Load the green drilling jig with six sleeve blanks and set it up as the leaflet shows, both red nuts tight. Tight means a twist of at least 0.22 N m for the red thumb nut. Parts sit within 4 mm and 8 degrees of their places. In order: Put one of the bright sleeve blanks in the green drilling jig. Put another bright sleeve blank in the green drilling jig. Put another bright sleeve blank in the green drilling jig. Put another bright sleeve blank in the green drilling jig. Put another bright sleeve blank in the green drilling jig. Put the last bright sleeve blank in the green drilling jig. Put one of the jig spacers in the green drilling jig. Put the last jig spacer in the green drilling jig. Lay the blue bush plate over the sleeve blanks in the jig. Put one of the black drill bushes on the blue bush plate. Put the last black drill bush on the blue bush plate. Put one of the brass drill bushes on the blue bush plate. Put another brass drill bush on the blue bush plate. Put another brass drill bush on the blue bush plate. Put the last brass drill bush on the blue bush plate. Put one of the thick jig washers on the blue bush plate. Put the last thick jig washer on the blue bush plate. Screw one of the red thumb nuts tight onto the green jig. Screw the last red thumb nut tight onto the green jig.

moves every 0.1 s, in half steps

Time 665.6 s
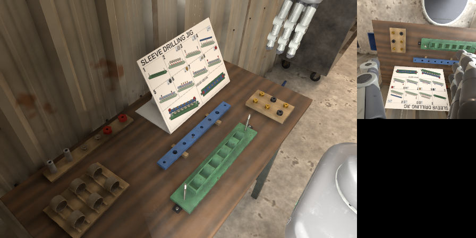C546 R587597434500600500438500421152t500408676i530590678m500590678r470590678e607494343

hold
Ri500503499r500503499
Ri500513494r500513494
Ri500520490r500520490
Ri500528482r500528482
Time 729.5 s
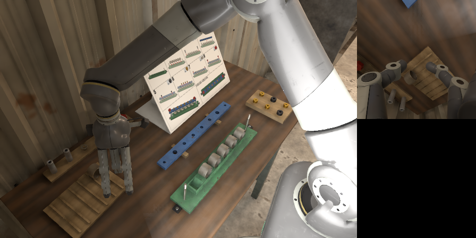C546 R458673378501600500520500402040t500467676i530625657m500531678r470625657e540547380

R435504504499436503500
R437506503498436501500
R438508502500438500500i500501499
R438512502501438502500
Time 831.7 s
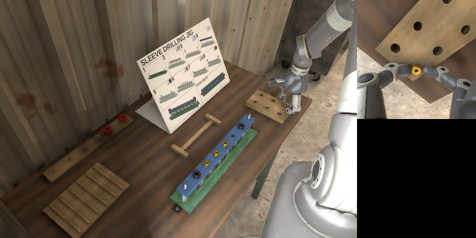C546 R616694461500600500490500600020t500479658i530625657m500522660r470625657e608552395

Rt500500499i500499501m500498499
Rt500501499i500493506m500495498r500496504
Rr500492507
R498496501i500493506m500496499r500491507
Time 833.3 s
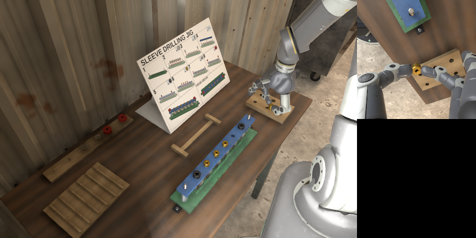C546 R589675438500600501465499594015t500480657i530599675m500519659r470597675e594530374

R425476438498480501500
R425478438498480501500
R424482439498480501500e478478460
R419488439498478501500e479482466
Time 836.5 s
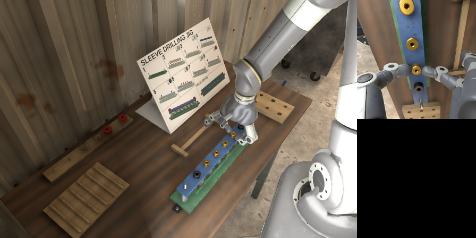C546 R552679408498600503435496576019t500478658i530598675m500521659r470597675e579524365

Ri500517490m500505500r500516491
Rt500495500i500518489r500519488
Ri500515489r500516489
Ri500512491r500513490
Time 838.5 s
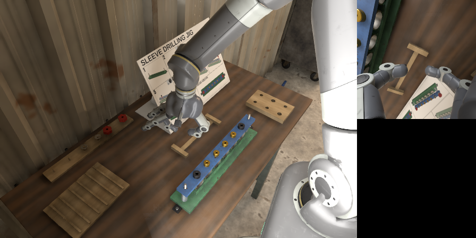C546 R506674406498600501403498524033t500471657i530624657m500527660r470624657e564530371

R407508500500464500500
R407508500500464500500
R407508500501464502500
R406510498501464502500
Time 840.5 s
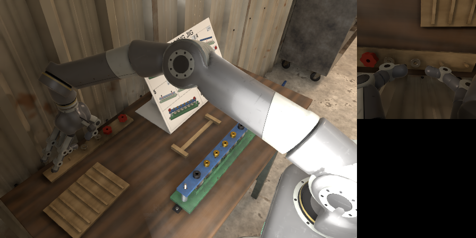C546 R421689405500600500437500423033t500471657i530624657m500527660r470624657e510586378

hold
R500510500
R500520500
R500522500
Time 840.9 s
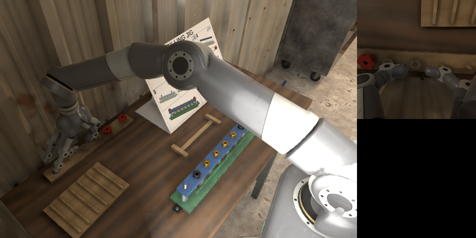C546 R421692405500600500437500423033t500471657i530624657m500527660r470624657e510588378

R500516500
R500512500
R500512500
R500510500
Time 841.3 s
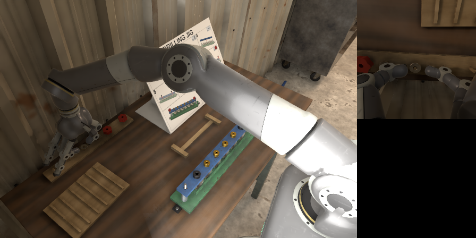C546 R421695405500600500437500423033t500471657i530624657m500527660r470624657e510589378

hold
hold
hold
Rt500505501m500495500
hold
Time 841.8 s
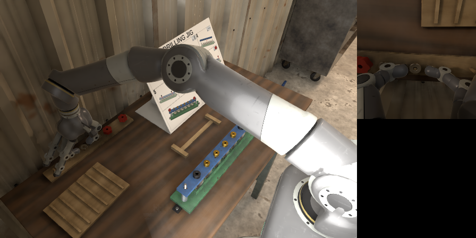C546 R421695405500600500437500423029t500472658i530624657m500525660r470624657e510590378

Rt500505500m500495499
Rt500504500m500495500
Rm500495500
Rt500503500m500495500
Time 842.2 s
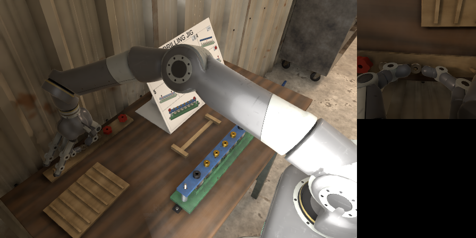C546 R421695405500600500437500423019t500477658i530624657m500519660r470624657e510590378

Rt500503500m500495500
Rt500499500m500495500
Rt500500499i500499501m500497499r500499501
Rt500502498i500495504m500495497r500495504
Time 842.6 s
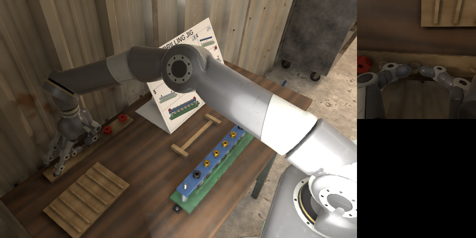C546 R421695405500600500437500423017t500477658i530624657m500517660r470624657e510590378

R501496502i500493506m500497497r500493506
R501484502t500505498i500493506m500496498r500492506
R512470500500504500500i500492506m500495498r500492506
R529460499500508500500t500505498i500492506m500494498r500492506
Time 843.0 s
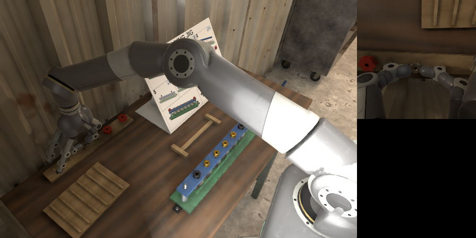C546 R423690405500600500435500424016t500477658i530615665m500517660r470615664e511586379

R556458504501514502500t500505498i500492506m500493497r500492505
R585462510501520502500t500506497i500492505m500492496r500492505
R600468512500526500500i500492505m500491496r500492505
R606474513499528498500r500492505
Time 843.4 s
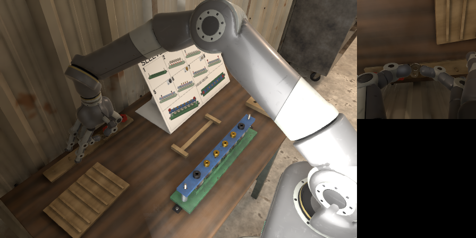C546 R442683407499600501423500436016t500478658i530606671m500517660r470606671e524567383

R606480513497528499500i500493504r500492505e573436517
R605484516497528499500i500494503r500491504e574442514
R605484516499528498500e568446504
R605484516499528498500i500496502r500495502
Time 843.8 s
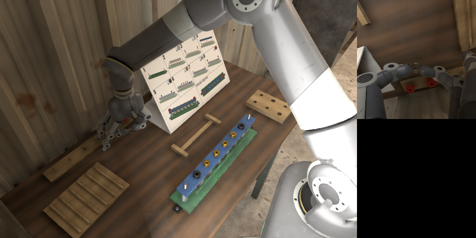C546 R466679411499600501411500454016t500478658i530599674m500517661r470596675e541553385

R606484513499530498500i500496502
R607484515499530498500
R605486516497528499500
R605486516497528499500
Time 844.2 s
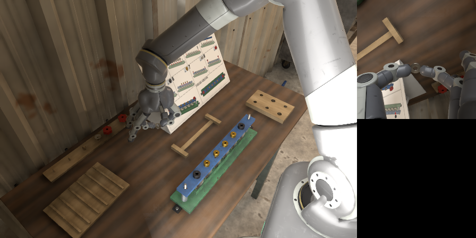C546 R490676415499600501403499476016t500478658i530596676m500517661r470595676e555542383

R606486518499528498500
R606486518499528498500
R605486516499530498500
R607486515499530498500
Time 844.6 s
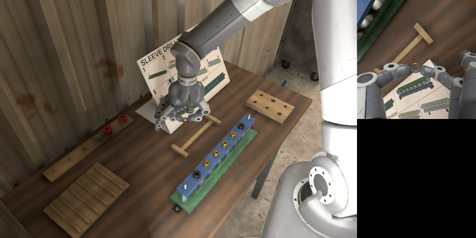C546 R514672419499600501400499498016t500478658i530596676m500517661r470595676e568534378

R607486515499528498500
R607486515499528498500
R605486516499528498500e550482479
R605488516499530498500e549484480
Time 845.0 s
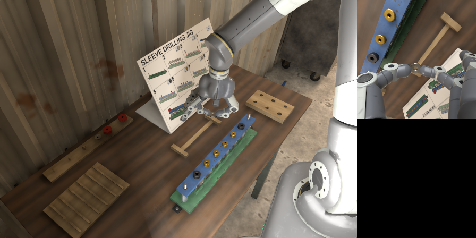C546 R537669423500600501402499521016t500478658i530596676m500517661r470595676e580528372

R605490516499530498500e540486478
R605490516499528498500e536488478
R603496515499528498500e533492485
R597502514500526500500e530496491
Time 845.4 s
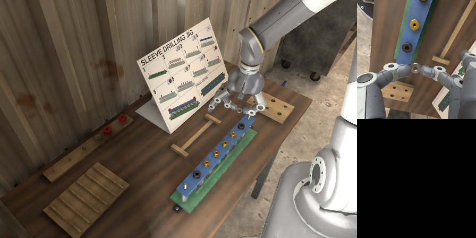C546 R561668427500600500409500542016t500478658i530596676m500517661r470595676e589525368

R573514512500520500500
R539528507499512498500
R515528502
hold
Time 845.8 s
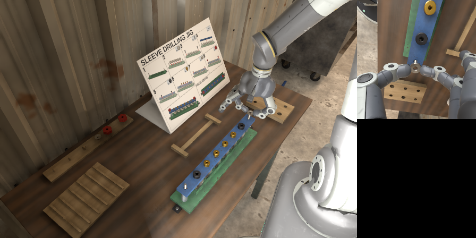C546 R569673429500600500413500549016t500478658i530596676m500517661r470595676e592527370

hold
hold
hold
R501504502
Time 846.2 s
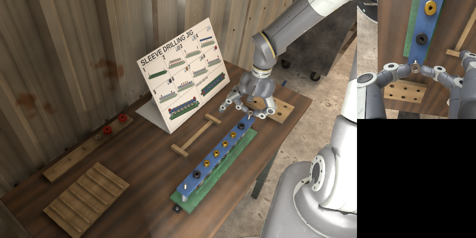C546 R569673429500600500413500549016t500478658i530596676m500517661r470595676e592527370

R501508502
R500510500
R500512500
R500514500
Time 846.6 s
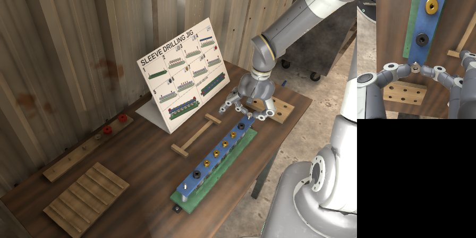C546 R569675429500600500413500549016t500478658i530596676m500517661r470595676e592528372

R500516500
R500518500
R500516500
R500510500
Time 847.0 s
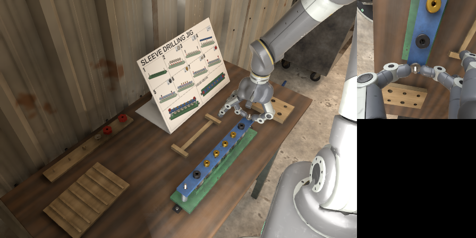C546 R569679429500600500413500549016t500478658i530596676m500517661r470595676e591530375

hold
hold
Rt500504498i500499500m500493496
Rt500501499m500498499
Rt500499500i500501500m500501500
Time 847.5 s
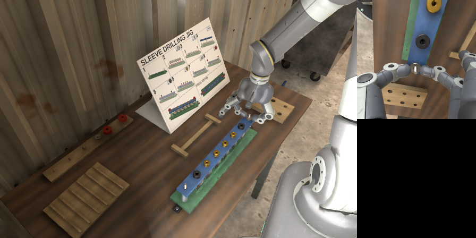C546 R569679429500600500413500549016t500477658i530595676m500517660r470595676e591530375

Rt500498500i500501500m500502500
Rt500496500m500504500
Rt500494500i500505497m500508500r500506497
Rt500494500i500515491m500509500r500517491
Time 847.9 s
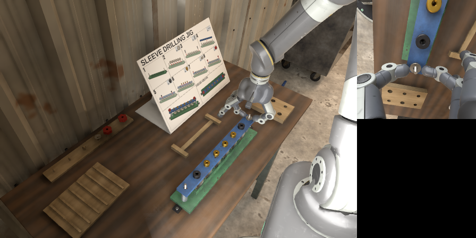C546 R569679429500600500413500549025t500473658i530598675m500522660r470597675e591530375

Ri500521487r500520489
Rt500498500i500516490r500519488
Ri500514489r500515489
Ri500509493r500510492
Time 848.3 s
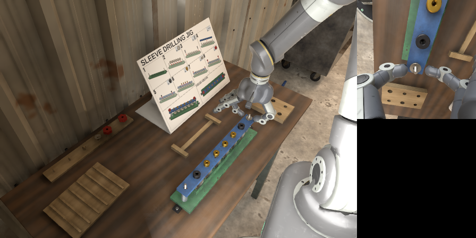C546 R569679429500600500413500549033t500470658i530619662m500527660r470620661e591530375

Ri500507494r500507494
Ri500504497
hold
R500496500i500503498
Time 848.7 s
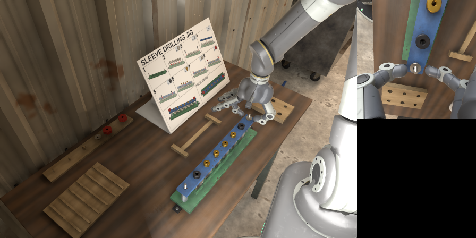C546 R569679429500600500413500549033t500470658i530624658m500527660r470624657e591530375

R497478499500498500500i500502498
R488462496500494500500i500501499
R465460488500484500500
R441466484500474500500i500502498
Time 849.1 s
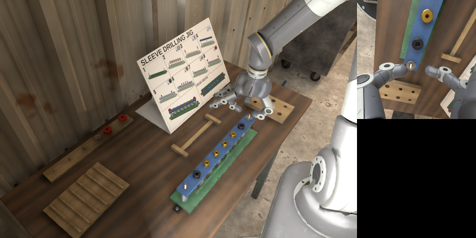C546 R564671427500600501409500541033t500470658i530623658m500527660r470624657e590527370

R421482485500468500500
R411494488500466500500
R408502490500464500500
R405506489500464500500
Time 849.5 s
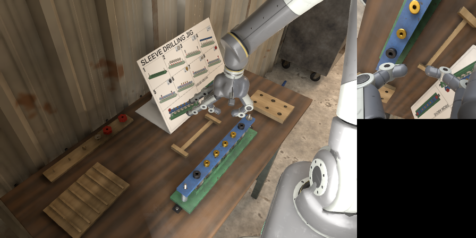C546 R544670424500600501401500514033t500470658i530623658m500527660r470624657e584527370

R405508489500464500500
R405508489498464501500
R403508490498464501500e469524530
R404510492501464502500e465526531
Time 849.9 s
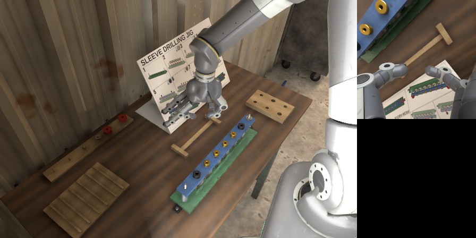C546 R522672421501600500401501486033t500470658i530623658m500527660r470624657e576531377

R403510490501466502500e459526529
R401510490501466502500e455528527
R403510490500464500500e453532526
R403510490500464500500e452534524
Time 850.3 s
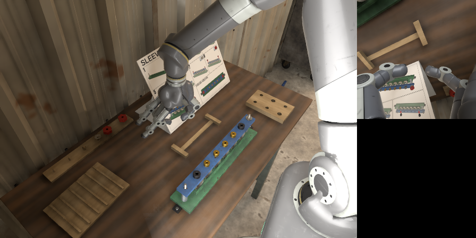C546 R500675419501600500409501459033t500470658i530623659m500527660r470624657e566538383

R403508490501464502500e450536521
R403508490501464502500e449538519
R404510492501464502500e448540517
R405512494501466502500e445544517
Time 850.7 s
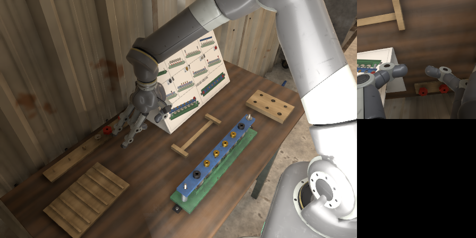C546 R479677416500600500424500435033t500470658i530623659m500527660r470624657e554547387

R406510495501466502500e445546514
R407510497501464502500
R410512498501464502500
R411512500501464502500
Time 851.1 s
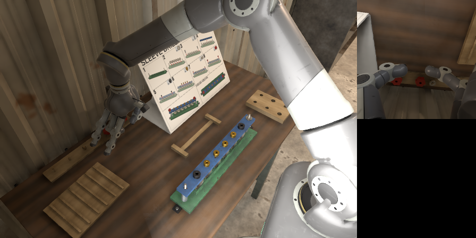C546 R458679415500600500445500417033t500470658i530623659m500527660r470624657e541558390

R413514503501464502500
R413516503501466502500
R414522507501466502500
R416526508500468500500
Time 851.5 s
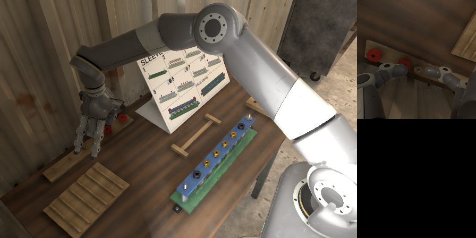C546 R439683416500600499469500405033t500470658i530623659m500527660r470624657e527573389

R440532508502476499500
R464532505503486501500
R486518504
R497506502
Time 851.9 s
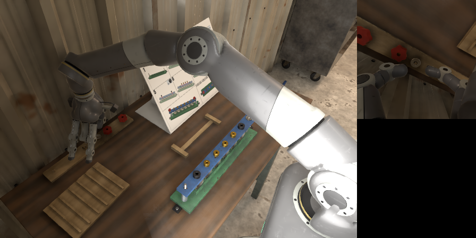C546 R431689417501600500478500402033t500470658i530623659m500527660r470624657e518584386

hold
hold
R501508502
R500520500
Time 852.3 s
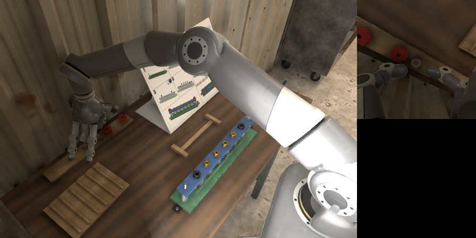C546 R432690417500600500478500402033t500470658i530623659m500527660r470624657e518584386

R500522500
R500516500
R502512499
R502512499
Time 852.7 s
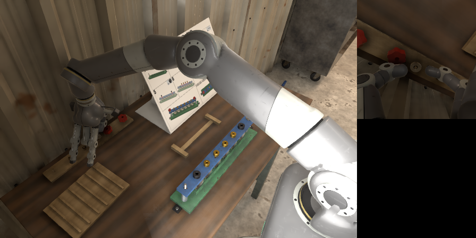C546 R432694417500600500478500403033t500470658i530623659m500527660r470624657e517587386

R500508500
hold
R500500500
hold
Rt500504500i500502498m500495500
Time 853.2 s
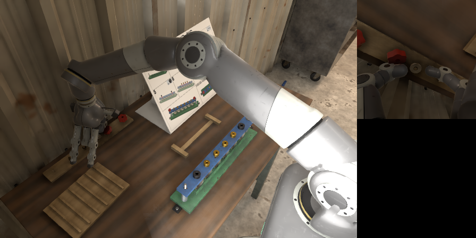C546 R431695417500600500478501402033t500470658i530623659m500527660r470624657e517587386

Rt500505500
Rm500494500
Rt500504500i500502498m500494500
Rm500494500
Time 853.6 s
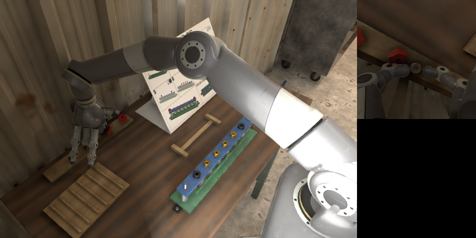C546 R431695417500600500478501402023t500475658i530622659m500521660r470624657e517587386

Rt500503500m500494500
Rt500503500m500494500
Rt500504499m500494499
Rt500500499m500498499
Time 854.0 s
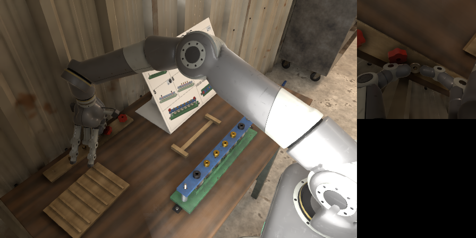C546 R431695417500600500478501402016t500477659i530622660m500516661r470624657e517587386

Rt500502498i500500499m500495497r500496504
R500500500i500498502r500493506
R500490500t500505498i500496503m500494497r500493506
R503478498500498500500i500497503m500493497r500493506
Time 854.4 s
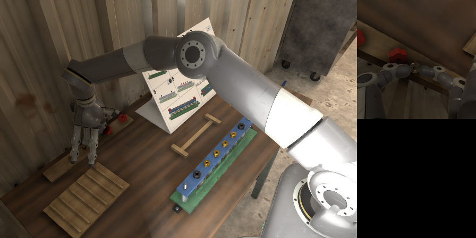C546 R431694417500600500478501402016t500476658i530618663m500516660r470619662e517587386

R516464488498496501500t500506497i500496503r500492506
R531458474498492501500i500496503m500491496r500492506e538444512
R551458457500484500500t500506497i500495503e551426511
R567462441500480500500i500494504r500493504e560414506
